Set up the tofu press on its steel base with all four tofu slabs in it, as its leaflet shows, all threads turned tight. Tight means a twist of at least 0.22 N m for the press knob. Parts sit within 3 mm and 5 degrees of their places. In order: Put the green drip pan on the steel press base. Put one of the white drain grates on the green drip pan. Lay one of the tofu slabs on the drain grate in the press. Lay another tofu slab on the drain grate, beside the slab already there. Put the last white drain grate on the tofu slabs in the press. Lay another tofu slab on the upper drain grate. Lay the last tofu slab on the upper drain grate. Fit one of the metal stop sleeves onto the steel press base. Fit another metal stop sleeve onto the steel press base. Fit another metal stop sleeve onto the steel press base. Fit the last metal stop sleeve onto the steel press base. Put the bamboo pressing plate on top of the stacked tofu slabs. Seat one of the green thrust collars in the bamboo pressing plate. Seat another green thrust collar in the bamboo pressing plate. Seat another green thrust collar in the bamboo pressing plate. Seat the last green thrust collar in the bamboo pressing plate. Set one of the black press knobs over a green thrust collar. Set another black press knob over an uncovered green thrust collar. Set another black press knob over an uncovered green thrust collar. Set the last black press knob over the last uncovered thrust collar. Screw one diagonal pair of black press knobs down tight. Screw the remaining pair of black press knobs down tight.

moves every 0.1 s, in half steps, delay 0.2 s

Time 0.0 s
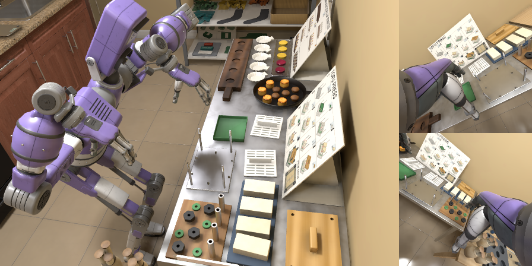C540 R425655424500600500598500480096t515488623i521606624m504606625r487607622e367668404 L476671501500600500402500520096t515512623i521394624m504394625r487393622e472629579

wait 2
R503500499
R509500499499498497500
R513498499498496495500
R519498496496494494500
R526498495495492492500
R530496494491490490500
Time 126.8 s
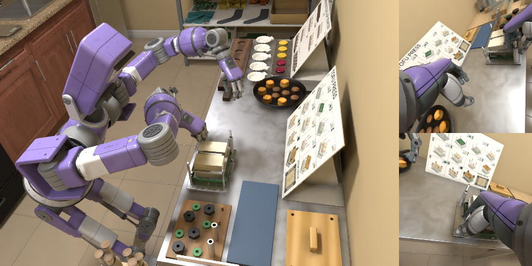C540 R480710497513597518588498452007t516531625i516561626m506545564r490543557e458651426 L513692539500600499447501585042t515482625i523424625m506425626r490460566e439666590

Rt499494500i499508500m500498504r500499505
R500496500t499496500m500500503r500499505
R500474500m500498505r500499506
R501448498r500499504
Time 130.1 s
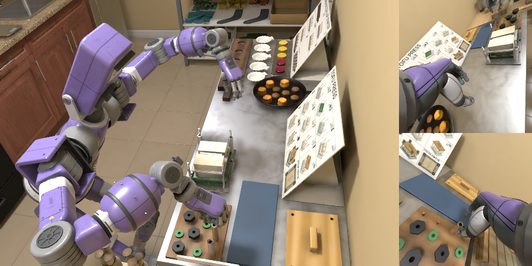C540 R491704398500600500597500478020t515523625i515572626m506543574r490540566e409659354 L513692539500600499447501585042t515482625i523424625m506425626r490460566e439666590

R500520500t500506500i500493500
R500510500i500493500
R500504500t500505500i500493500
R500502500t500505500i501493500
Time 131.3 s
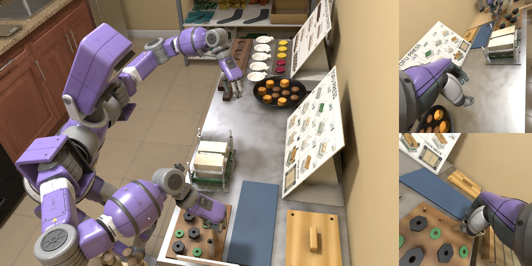C540 R491709398500600500597500478005t515531624i516559625m506544571r490540563e409661354 L513692539500600499447501585042t515482625i523424625m506425626r490460566e439666590

Rt500507498i501494498m500500497r500500497
Rm500500497r500501497
R499496502m500500497
R500478504m500501498r500501499
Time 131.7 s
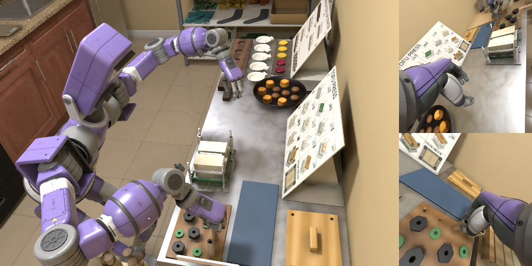C540 R491709398500600500597500478005t515531624i516559626m506544568r490540560e409661354 L513692539500600499447501585042t515482625i523424625m506425626r490460566e439666590

R502456511500498500500
R506442534500494500500
R512440558500492500500e536460523
R515446577500488500500
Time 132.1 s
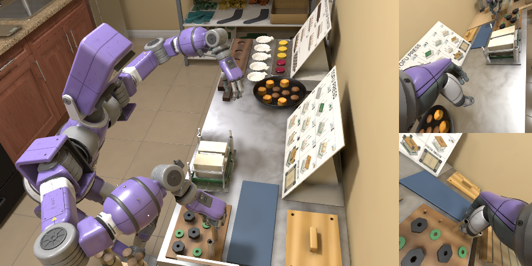C540 R491703400500600500598500478006t515531624i516559626m506545565r490542558e411658355 L513692539500600499447501585042t515482625i523424625m506425626r490460566e439666590

R516456586500488500500
R517460590500486500500
R518458593500486500500
R517458590500486500500
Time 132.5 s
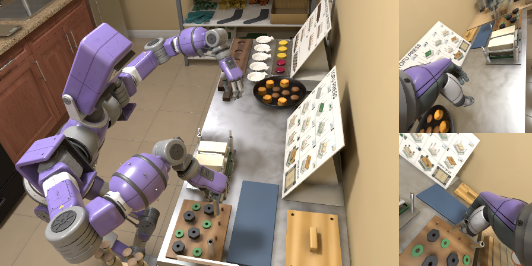C540 R494693416500600500599500487006t515531624i516559626m506545565r490542558e423650363 L513692539500600499447501585042t515482625i523424625m506425626r490460566e439666590

R517458588502486501500
R517460588502486501500t502507498e547466557
R516464581500488500500
R513476565501490498500
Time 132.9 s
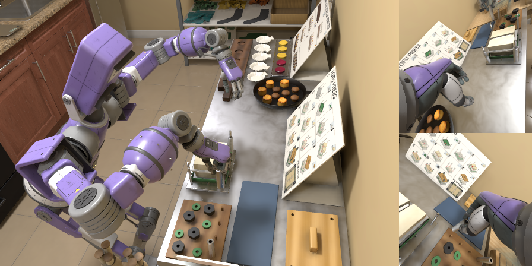C540 R498684435499600500600501497006t515531624i516559626m506545565r490542558e434644374 L513692539500600499447501585042t515482625i523424625m506425626r490460566e439666590

R508490546501494498500
R504498523500496500500
R501500509500498500500
hold
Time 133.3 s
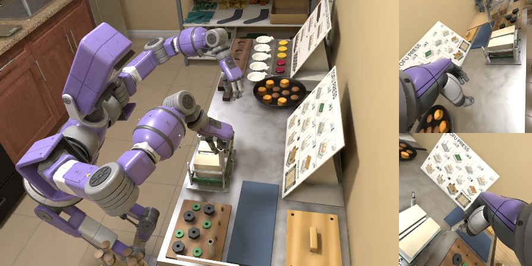C540 R500680448500600500600500503006t516531624i516559626m506545565r490542558e439641381 L513692539500600499447501585042t515482625i523424625m506425626r490460566e439666590

R500500500
hold
hold
hold
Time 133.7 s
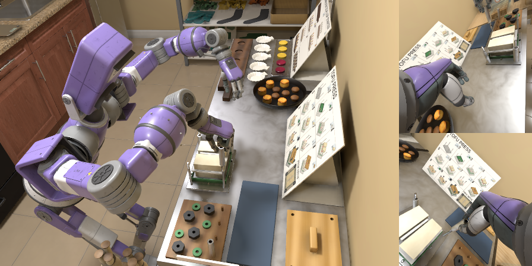C540 R500680448500600500600500503006t516531624i516559626m506545565r490542558e439641381 L513692539500600499447501585042t515482625i523424625m506425626r490460566e439666590

R498506499499500497500
R497510501497500497500
R497516501497500497500
R500516500
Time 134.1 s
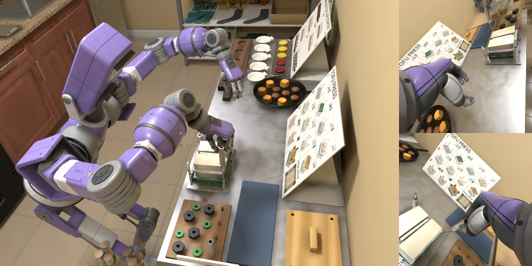C540 R500681448501600499600499504006t516531624i516559626m506545565r490542558e439641381 L513692539500600499447501585042t515482625i523424625m506425626r490460566e439666590

R501512498
hold
hold
hold
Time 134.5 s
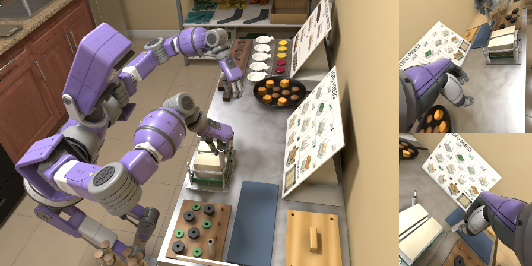C540 R500683448502600498600498504006t516531624i516559626m506545565r490542558e439642380 L513692539500600499447501585042t515482625i523424625m506425626r490460566e439666590

R500508500500514500500
R500518500500530500500
R500520500500536500500
R500516500500536500500
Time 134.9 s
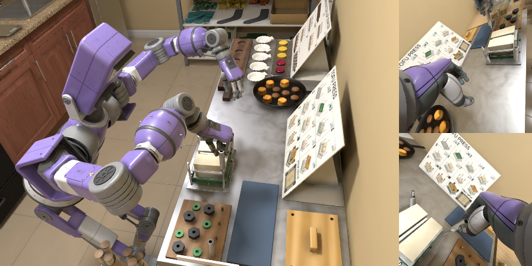C540 R500685448502600498600498493006t516531624i516559626m506545565r490542558e440642382 L513692539500600499447501585042t515482625i523424625m506425626r490460566e439666590

R500514500500536500500
R502512501500536500500
R502514501498536499500e515488534
R500522500500534500500t500507498i501493498r500501500
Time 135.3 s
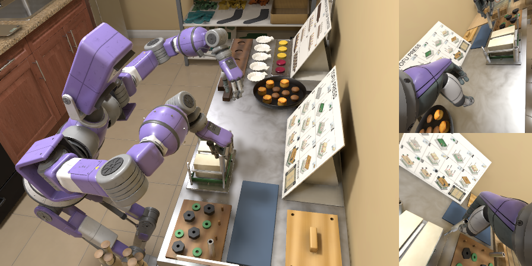C540 R500688448501600498595498468006t516531624i516559625m506545565r490542558e443641388 L513692539500600499447501585042t515482625i523424625m506425626r490460566e439666590

R499534497508522497500
R497548497514508492500
R498560495519500490500
R497564497521498489500
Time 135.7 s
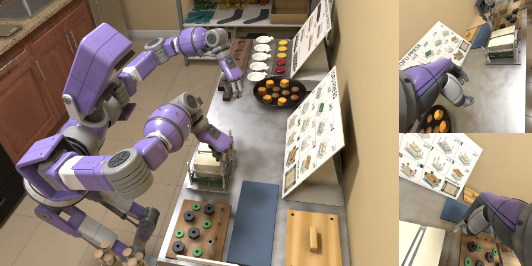C540 R500695448504600503588498453006t516531624i516559626m506545565r490542558e445643389 L513692539500600499447501585042t515482625i523424625m506425626r490460566e439666590

R497560497521498491500
R499548497516500491500
R499532497508500495500
R501522498
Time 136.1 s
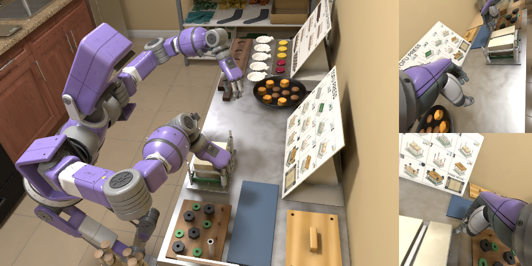C540 R500707448510598516588499453006t515531624i516559625m506545565r490543558e444652382 L513692539500600499447501585042t515482625i523424625m506425626r490460566e439666590

hold
R500504500
Rt501509498i501492498m500500499r500500499
Rt501510497i501491497
Rt501511497i502490497m500500498r500500498
Rt501513497i502488496
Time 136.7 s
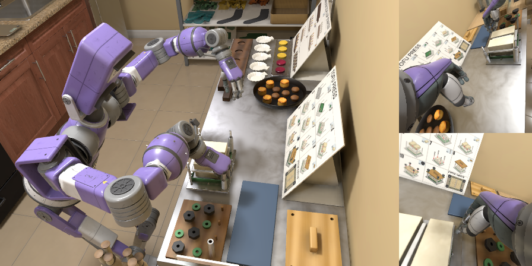C540 R500709447511598517588498453005t516531624i516559626m506545564r490543557e444654381 L513692539500600499447501585042t515482625i523424625m506425626r490460566e439666590

Rt500510498i501491497
R500502500500502500500t500503499i500497499m500500501r500500501
Rt500499500i500501500
Rt500499500i500501500
Rt500498500i499502500
R500500500500498500500t500498500i499502500
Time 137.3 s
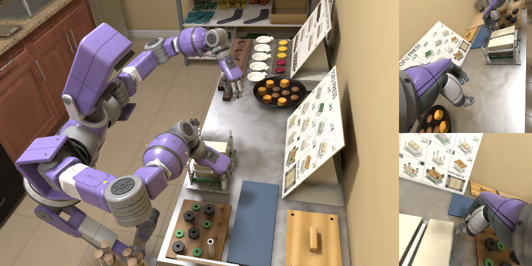C540 R500710447512598517588498452008t516530624i516560626m506545565r490543557e444654381 L513692539500600499447501585042t515482625i523424625m506425626r490460566e439666590

R500496500t500494500i499508500m500500501r500499501
R500474500t500494500i500508500m500498504r500498505
R499448497t500499500i500503500m500499503r500498506
R498422489499500502500t500497500i500504500m500498505r500499506
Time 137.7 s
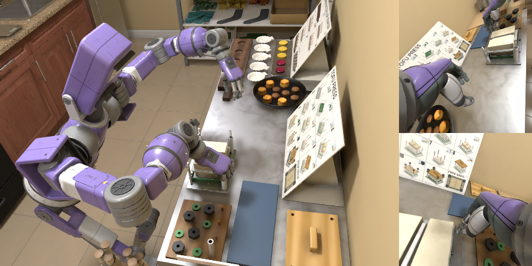C540 R500708447511598518588498453016t515525624i515567626m507544566r490541559e443653381 L513692539500600499447501585042t515482625i523424625m506425626r490460566e439666590

R495414474497498501500t500498500r500500504
R490444443495492502500m500499504e454472458
R484488408492488505500
R481512390491486507500m500500502r500500501
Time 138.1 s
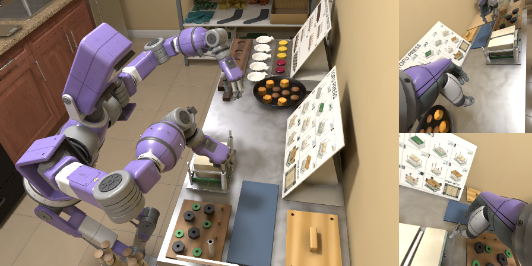C540 R499693442510598516589498455019t515523624i515571626m507542571r490540565e438646377 L513692539500600499447501585042t515482625i523424625m506425626r490460566e439666590

R479518389492486505500m500501502
R480518391492488505500
R480518391490488505500
R480518391490488505500e420522452
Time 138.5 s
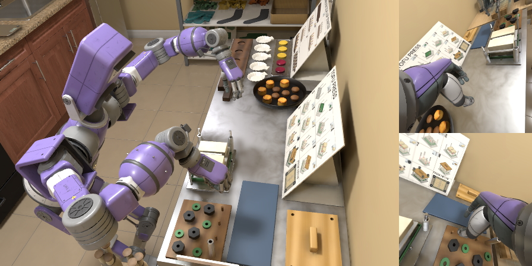C540 R494696418505599510593499464020t515522624i515571626m507543574r490540566e422651362 L513692539500600499447501585042t515482625i523424625m506425626r490460566e439666590

R480518391490486505500e423518461
R481516400490488503500
R482516409490490503500
R486512430493492502500
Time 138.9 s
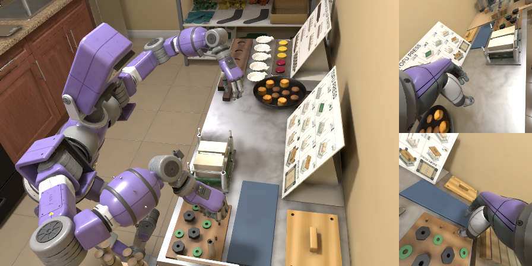C540 R490700396501600503596499473020t515522624i515571626m507543574r490540566e406656353 L513692539500600499447501585042t515482625i523424625m506425626r490460566e439666590

R492508454495494502500
R496504477
hold
R500500500
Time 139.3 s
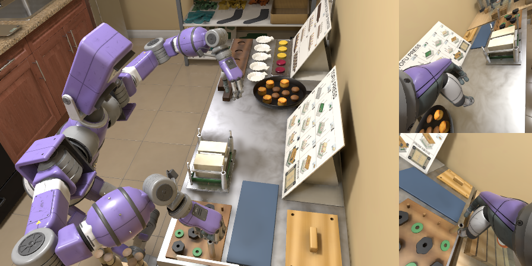C540 R488702385500600500597500478020t515522624i515571626m507543574r490540566e399659351 L513692539500600499447501585042t515482625i523424625m506425626r490460566e439666590

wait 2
R500514500
R499528502502500501500
R499534502
R500530500t500503500i500496500
